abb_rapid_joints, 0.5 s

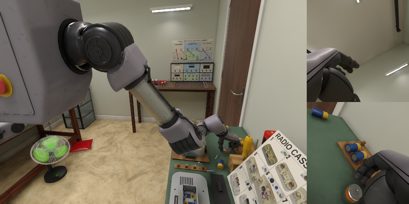R joints 8 32 59 -4 -48 65, 443 -649 31, 2 -5 -100, 48 -88 5, 48, tips 15 15 124, 23 78 125, 5 79 125, -11 40 66, -27 38 60. L joints -52 10 140 10 30 0, 311 270 381, 98 -14 -16, -17 -4 -98, 96, tips 15 12 123, 26 -105 124, 5 -106 125, -16 -106 122, -40 -102 103. Torso joints 587. Base. Camera -321 -391 590, 92 17 -35, 17 -98 -4
T_ROB_R: MoveAbsJ [8.2,32.1,58.7,-4.2,-47.8,64.5], vmax, fine, tool0;
T_ROB_R: g_MoveTo 48.1;
T_ROB_R: Set_thumb [15.0,15.4,124.0];
T_ROB_R: Set_index [23.4,78.5,125.0];
T_ROB_R: Set_middle [5.0,78.5,125.3];
T_ROB_R: Set_ring [-11.3,40.1,66.2];
T_ROB_R: Set_little [-27.0,37.5,59.5];
T_ROB_L: MoveAbsJ [-52.0,9.9,140.0,10.0,29.9,0.0], vmax, fine, tool0;
T_ROB_L: g_MoveTo 96.0;
T_ROB_L: Set_thumb [15.0,12.0,123.1];
T_ROB_L: Set_index [25.9,-105.5,124.4];
T_ROB_L: Set_middle [5.0,-106.2,125.3];
T_ROB_L: Set_ring [-16.1,-106.4,121.7];
T_ROB_L: Set_little [-39.7,-102.0,103.2];
Set_torso [587.0];
Set_base [0.0,0.0,0.0];

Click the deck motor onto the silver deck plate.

T_ROB_R: MoveAbsJ [8.6,31.6,57.2,-4.9,-46.7,64.8], vmax, fine, tool0;
T_ROB_R: g_MoveTo 43.2;
T_ROB_R: Set_thumb [15.0,18.9,124.0];
T_ROB_R: Set_index [23.4,75.5,125.0];
T_ROB_R: Set_middle [5.0,75.0,125.3];
T_ROB_R: Set_ring [-11.3,39.9,66.3];
T_ROB_R: Set_little [-27.2,37.6,59.3];
T_ROB_L: MoveAbsJ [-52.0,10.0,140.0,10.0,29.9,0.0], vmax, fine, tool0;
T_ROB_L: Set_index [25.9,-105.4,124.4];
